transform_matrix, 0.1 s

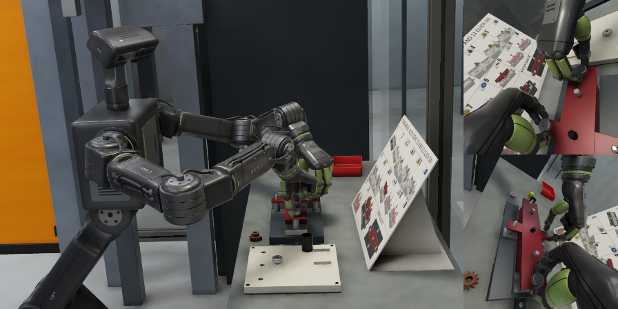R 487 -118 86, 0 0 -100, 46 89 0, 16, tips 15 31 124, 23 63 125, 6 62 125, -9 40 61, -20 39 54. L 539 7 89, 1 1 -100, -68 74 0, 16, tips 15 -31 124, 24 -63 126, 6 -61 125, -10 -40 60, -21 -40 55. Base. Camera 525 -1689 703, -12 95 -28, 99 10 -7
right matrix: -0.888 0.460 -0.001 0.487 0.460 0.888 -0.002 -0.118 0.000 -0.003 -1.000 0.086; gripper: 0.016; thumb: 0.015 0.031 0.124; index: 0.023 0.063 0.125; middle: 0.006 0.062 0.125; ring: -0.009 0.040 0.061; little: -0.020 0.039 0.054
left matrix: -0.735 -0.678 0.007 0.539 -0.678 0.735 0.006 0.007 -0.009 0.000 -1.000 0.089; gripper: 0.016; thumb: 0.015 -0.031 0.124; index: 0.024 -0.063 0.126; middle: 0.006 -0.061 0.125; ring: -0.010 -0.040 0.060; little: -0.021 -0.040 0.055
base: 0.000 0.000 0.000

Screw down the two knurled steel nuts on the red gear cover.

right matrix: -0.658 0.753 -0.007 0.487 0.753 0.658 0.006 -0.118 0.009 -0.001 -1.000 0.086; gripper: 0.002; thumb: 0.017 0.050 0.118; index: 0.022 0.053 0.122; middle: 0.005 0.055 0.122; ring: -0.010 0.040 0.058; little: -0.020 0.039 0.053
left matrix: -0.932 -0.361 0.008 0.539 -0.361 0.932 0.003 0.008 -0.008 0.001 -1.000 0.088; gripper: 0.001; thumb: 0.017 -0.050 0.118; index: 0.022 -0.051 0.122; middle: 0.006 -0.054 0.122; ring: -0.010 -0.040 0.058; little: -0.021 -0.040 0.053
